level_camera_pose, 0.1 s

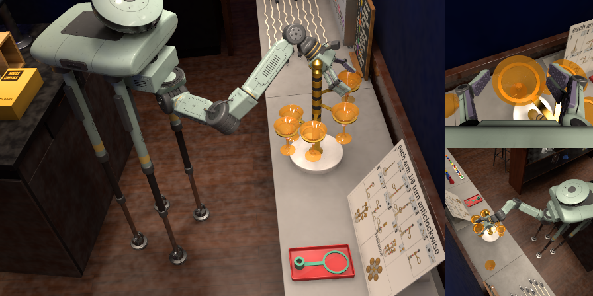R 299 1035 1309, 71 64 -30, -39 0 -92, 104. Base. Camera 2209, -9 70 71, 99 12 0
R575759577571564470461500408104 B500500500

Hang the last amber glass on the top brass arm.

R574757577
